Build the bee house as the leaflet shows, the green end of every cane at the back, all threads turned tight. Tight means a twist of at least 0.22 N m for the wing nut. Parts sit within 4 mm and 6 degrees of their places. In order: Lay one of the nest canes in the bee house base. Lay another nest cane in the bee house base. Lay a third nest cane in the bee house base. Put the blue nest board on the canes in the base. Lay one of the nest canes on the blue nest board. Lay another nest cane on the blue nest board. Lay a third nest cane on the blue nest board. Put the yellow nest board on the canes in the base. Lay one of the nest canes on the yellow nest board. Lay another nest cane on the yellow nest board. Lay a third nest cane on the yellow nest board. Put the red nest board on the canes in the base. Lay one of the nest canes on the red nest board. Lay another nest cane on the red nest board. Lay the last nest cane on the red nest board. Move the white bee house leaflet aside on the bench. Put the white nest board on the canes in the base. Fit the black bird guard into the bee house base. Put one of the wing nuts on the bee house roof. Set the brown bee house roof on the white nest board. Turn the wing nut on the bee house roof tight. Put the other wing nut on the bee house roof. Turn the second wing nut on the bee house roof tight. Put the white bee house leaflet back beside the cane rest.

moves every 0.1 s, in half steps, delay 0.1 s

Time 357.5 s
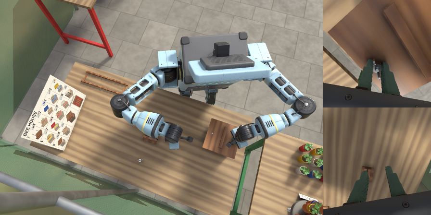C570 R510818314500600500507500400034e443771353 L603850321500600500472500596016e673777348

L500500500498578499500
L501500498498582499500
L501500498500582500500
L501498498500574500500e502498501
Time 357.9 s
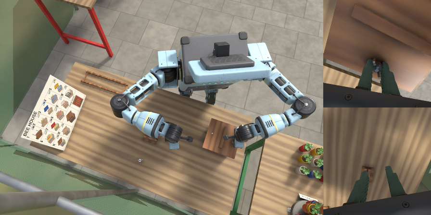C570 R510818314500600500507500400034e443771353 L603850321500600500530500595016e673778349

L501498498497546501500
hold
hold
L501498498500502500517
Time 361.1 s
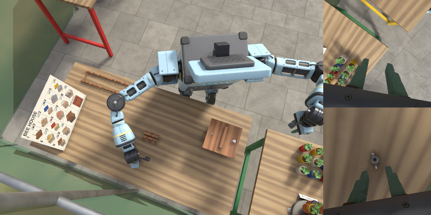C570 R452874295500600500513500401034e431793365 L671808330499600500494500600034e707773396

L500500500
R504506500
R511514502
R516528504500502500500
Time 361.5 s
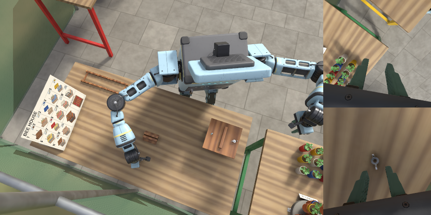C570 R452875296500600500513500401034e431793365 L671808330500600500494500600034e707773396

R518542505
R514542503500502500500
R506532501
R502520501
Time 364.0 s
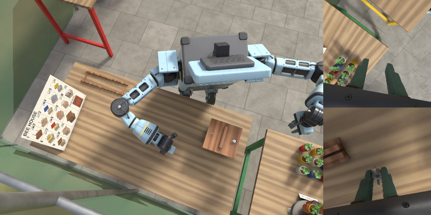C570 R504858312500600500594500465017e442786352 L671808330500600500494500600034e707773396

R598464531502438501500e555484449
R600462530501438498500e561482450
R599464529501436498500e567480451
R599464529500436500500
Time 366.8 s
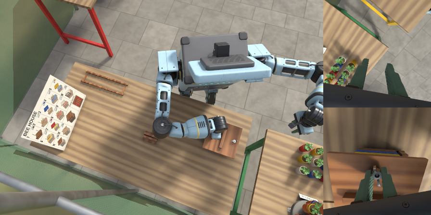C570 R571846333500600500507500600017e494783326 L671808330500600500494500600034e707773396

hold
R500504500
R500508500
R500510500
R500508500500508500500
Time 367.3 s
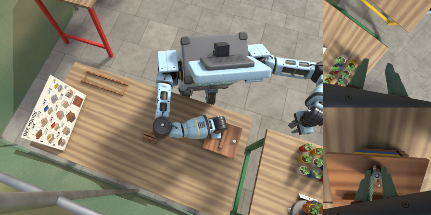C570 R571847333500600500507500600017e494783326 L671808330500600500494500600034e707773396

R500504500498546499500
R500504500500590500500e500496500
R500504500500610500500
R500504500500612500500
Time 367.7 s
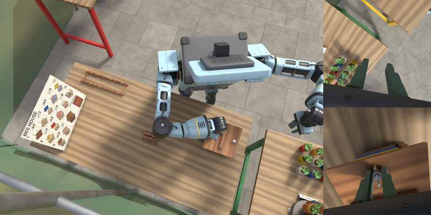C570 R571848333500600500550500587017e494783326 L671808330500600500494500600034e707773396

R500504500500612500500
R500504500500614500500
R500502500500614500500e500496500
R500502500500612500500
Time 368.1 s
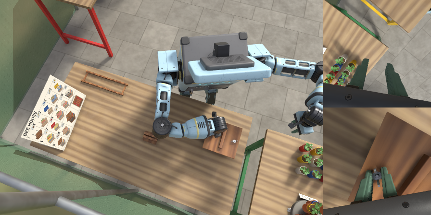C570 R571848333500600501600500509017e494783326 L671808330500600500494500600034e707773396

R500502500497612501500
R500502500497612501500
R500502500500612500500e500496500
R500502500500612500500
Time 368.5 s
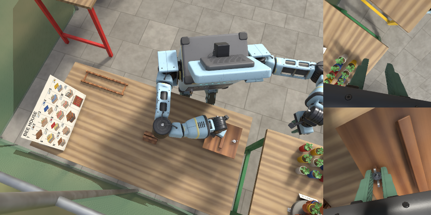C570 R571848333500600500579500439017e494783326 L671808330500600500494500600034e707773396

R502502501500612500500
R502502501498612499500
R502502501498612499500
R500502500500612500500e500496500
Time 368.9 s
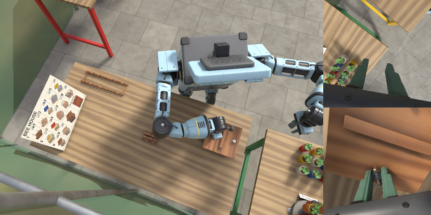C570 R571848333500600500506500400017e494783326 L671808330500600500494500600034e707773396

R500502500500612500500
R501502498498612499500
R501502498498612499500
R501502498500610500500
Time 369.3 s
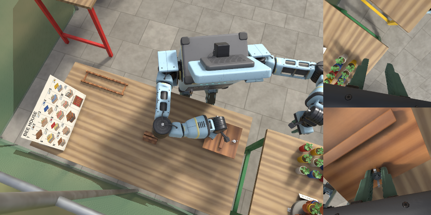C570 R571848333500600500429500429017e494782326 L671808330500600500494500600034e707773396

R501502498500610500500e502494501
R501502498498612499500
R501502498499612502500
R500502500500612500500
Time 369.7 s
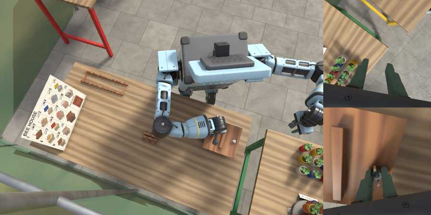C570 R571848333500600500401500517017e495781326 L671808330500600500494500600034e707773396

R500502500498612499500
R500502500500614500500e502494501
R500500500500614500500
R500500500499578502500
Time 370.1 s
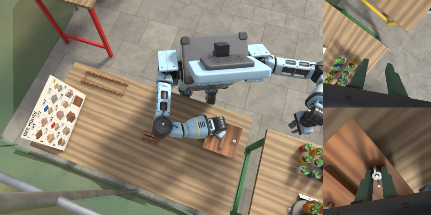C570 R571848333500600500440500580017e494781326 L671808330500600500494500600034e707773396

R500500500500530500500
hold
R500500500500500500500
R500500500500500500527
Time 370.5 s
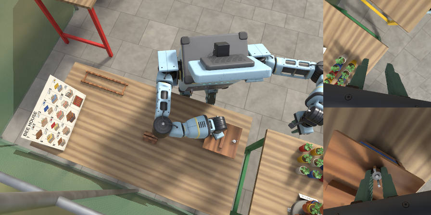C570 R571848333500600500460500592017e495781326 L671808330500600500494500600034e707773396

hold
hold
hold
R500500500500496500500
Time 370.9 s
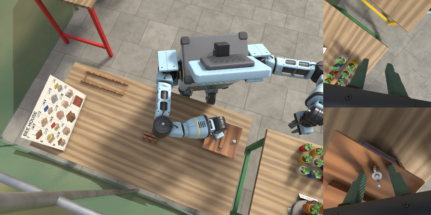C570 R571848333500600500460500592044e495781326 L671808330500600500494500600034e707773396

R500500500500462500500
R500502500500418500500
R500502500500394500500
R500500500500388500500
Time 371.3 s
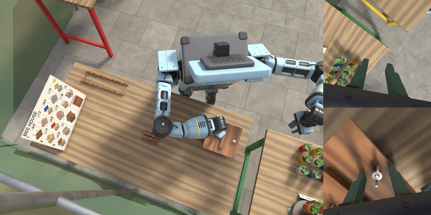C570 R571848333500600500420500560044e494782326 L671808330500600500494500600034e707773396

R500500500500388500500e503498499
R500500500500388500500
R500500500500388500500
R500500500500388500500
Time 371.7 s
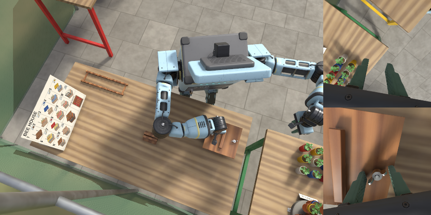C570 R571848333500600500402500479044e494782326 L671808330500600500494500600034e707773396

R500500500502388501500
R500500500502388501500e502498501
R502500501500388500500
R500500500500388500500
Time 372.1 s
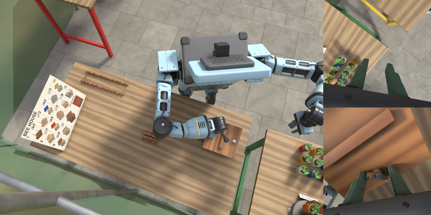C570 R571848333500600500452500412044e495782326 L671808330500600500494500600034e707773396

R500502500500388500500
R500500500500388500500
R500500500502388501500
R500500500502388501500e500496500
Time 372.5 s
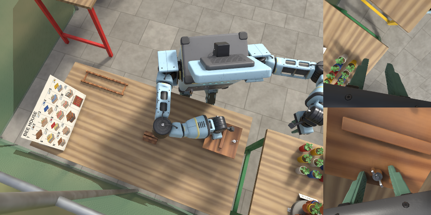C570 R571848333500600500534500406044e494783326 L671808330500600500494500600034e707773396

R500500500500388500500
R500500500500388500500
R500500500502388501500
R500500500502388501500
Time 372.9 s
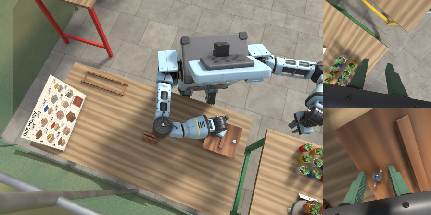C570 R571848333500600500589500455044e494783326 L671808330500600500494500600034e707773396

R500500500500388500500
R500502500500388500500e500496500
R500502500502388501500
R500500500502388501500
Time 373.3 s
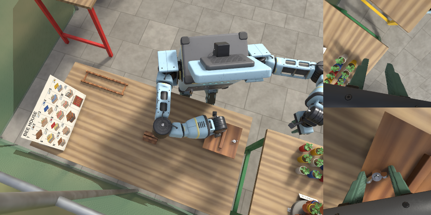C570 R571848333500600500593500537044e494783326 L671808330500600500494500600034e707773396

R500500500500388500500
R500500500500388500500
R500500500500388500500
R500500500500412500500e500494500
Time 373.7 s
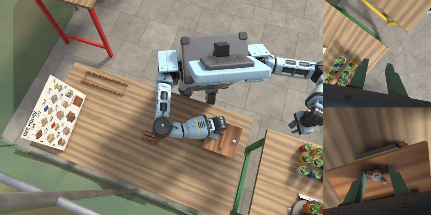C570 R571848333500600500533500595044e494784326 L671808330500600500494500600034e707773396

R500500500500458500500
hold
hold
R500500500500500500460
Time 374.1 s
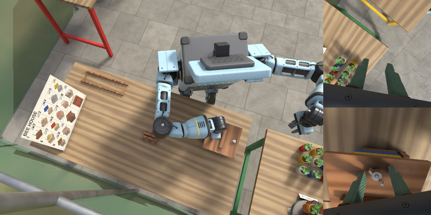C570 R571848333500600499504501600044e494783326 L671808330500600500494500600034e707773396

R500500500500500500460
R500500500500500500463
hold
hold
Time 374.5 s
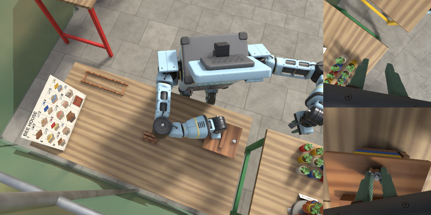C570 R571848333500600499504501600016e494783326 L671808330500600500494500600034e707773396

hold
R500500500500508500500
R500500500500548500500
R500500500500590500500
R500500500500608500500
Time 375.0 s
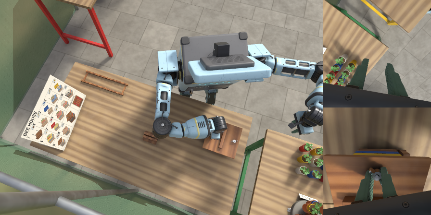C570 R571848333500600499528501596016e494784326 L671808330500600500494500600034e707773396

R500500500500612500500
R500500500500612500500e500494500
R500500500500612500500
R500500500500612500500
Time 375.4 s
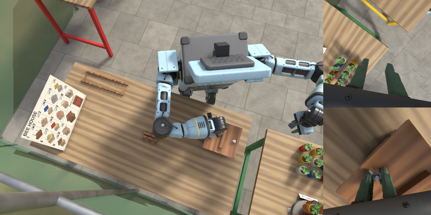C570 R571848333500600500586500552016e494783326 L671808330500600500494500600034e707773396

R500500500498612499500
R502500501498612499500
R502500501500612500500e503494499
R502500501500612500500
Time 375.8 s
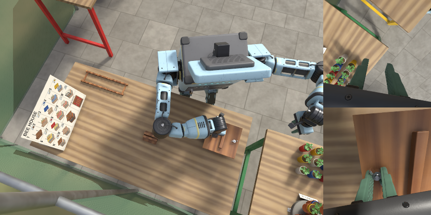C570 R571848333500600500595500469016e494784326 L671808330500600500494500600034e707773396

R502500501500612500500
R502500501500612500500
R502500501498612499500
R502500501498612499500
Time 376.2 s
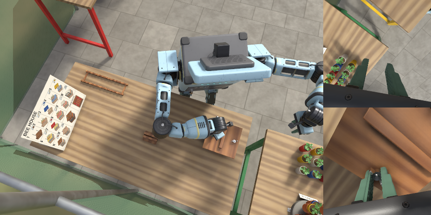C570 R571849333500600501540501408016e494783326 L671808330500600500494500600034e707773396

R502500501500612500500e502492501
R503498499500612500500
R503498499500612500500
R503498499500612500500
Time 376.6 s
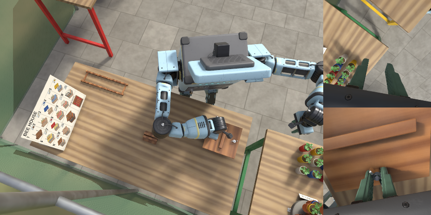C570 R571849333500600501447501415016e494783326 L671808330500600500494500600034e707773396

R503498499499612502500
R503498499499614502500
R501498498498612499500e502492501
R501498498498612499500
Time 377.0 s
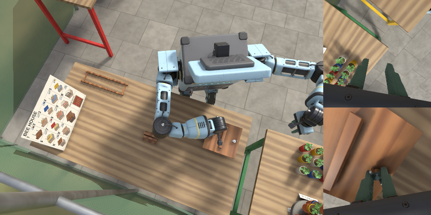C570 R571849333500600501401500484016e494782326 L671808330500600500494500600034e707773396

R501498498500612500500
R501498498500612500500
R501498498497612501500
R501498498499612502500e503492499
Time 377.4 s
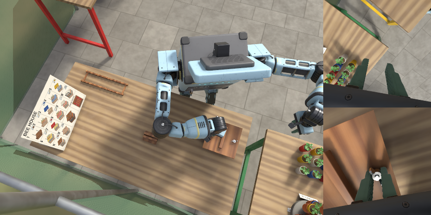C570 R571849333501600500423500564016e494782326 L671808330500600500494500600034e707773396

R501498498500578500500
R500498500500532500500
hold
hold
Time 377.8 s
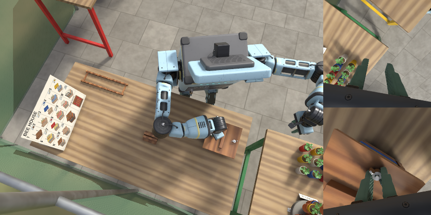C570 R571849333500600500459500591016e495781326 L671808330500600500494500600034e707773396

hold
hold
R500496500
hold
hold
R500496500500500500528
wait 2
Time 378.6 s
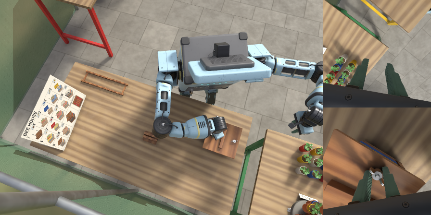C570 R571848333500600500459500591030e495781326 L671808330500600500494500600034e707773396

hold
R500502500500486500500
R500500500500444500500
R499500502500406500500
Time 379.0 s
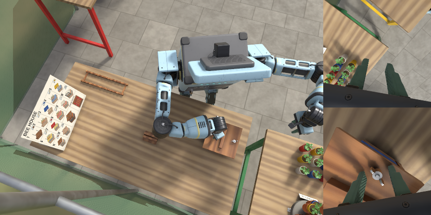C570 R571848333500600500450500587044e494781326 L671808330500600500494500600034e707773396

R500500500500390500500
R500500500500388500500e500498500
R500500500500388500500
R500500500500388500500
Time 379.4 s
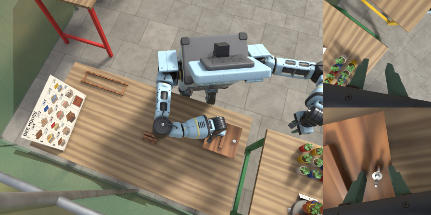C570 R571848333500600500401500512044e494782326 L671808330500600500494500600034e707773396

R500500500500388500500
R500500500500388500500
R500500500500388500500e502496501
R500500500502388501500
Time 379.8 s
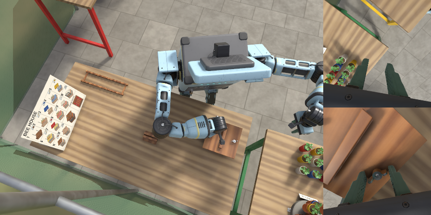C570 R571848333500600500426500433044e494782326 L671808330500600500494500600034e707773396

R500498500502388501500
R500500500500390500500
R500500500501390498500
R500500500500388500500
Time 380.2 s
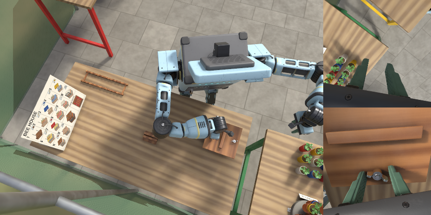C570 R571848333500600500501500400044e494783326 L671808330500600500494500600034e707773396

R500500500500388500500e502496501
R500500500502388501500
R500498500502388501500
R500500500500388500500
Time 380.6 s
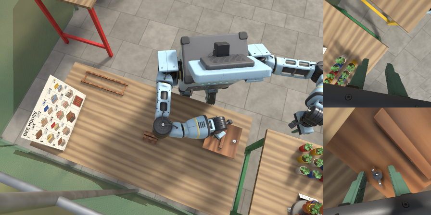C570 R571848333499600500576501435044e495783326 L671808330500600500494500600034e707773396

R500500500500388500500
R500500500500388500500
R500500500500388500500e500496500
R500500500502388501500
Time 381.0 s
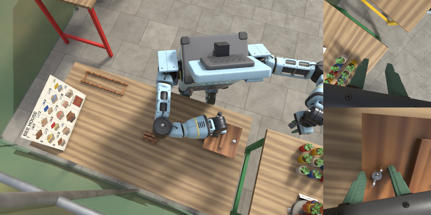C570 R571848333500600499599500515044e494783326 L671808330500600500494500600034e707773396

R500500500502388501500
R500500500500390500500
R500500500500390500500
R500500500502388501500
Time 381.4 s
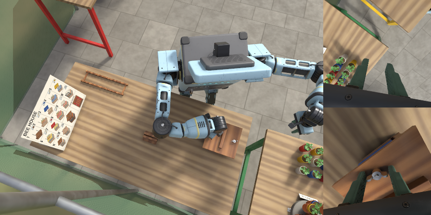C570 R571848333500600499563501578044e494784326 L671808330500600500494500600034e707773396

R500500500502392501500e500494500
R500500500500430500500
hold
R500500500500496500500
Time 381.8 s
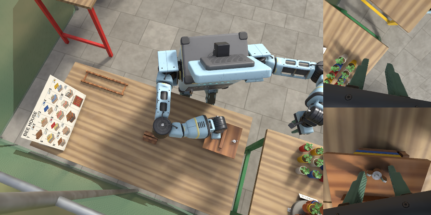C570 R571848333500600500504500600044e494783326 L671808330500600500494500600034e707773396

hold
hold
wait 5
R500502500500500500460
R500502500500500500460
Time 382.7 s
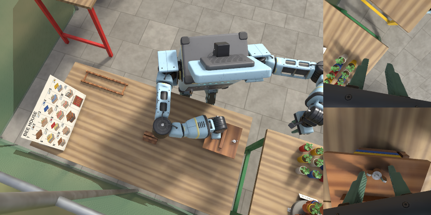C570 R571848333500600500504500600043e494783326 L671808330500600500494500600034e707773396

R500500500500500500464
hold
hold
hold
R500500500500522500500
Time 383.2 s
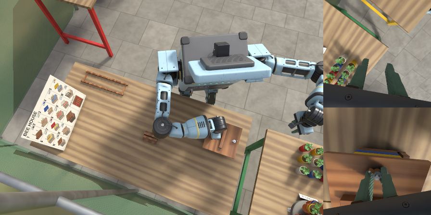C570 R571848333500600500504500600016e494783326 L671808330500600500494500600034e707773396

R500500500500566500500
R500500500500600500500
R500500500498610499500
R501500498498612499500
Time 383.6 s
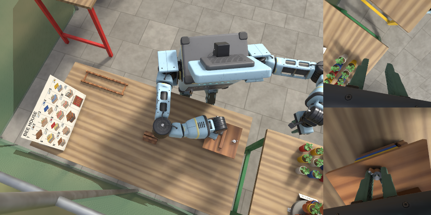C570 R571848333500600500555500583016e494784326 L671808330500600500494500600034e707773396

R500500500500612500500e503494499
R500500500500612500500
R500500500500612500500
R500500500500612500500
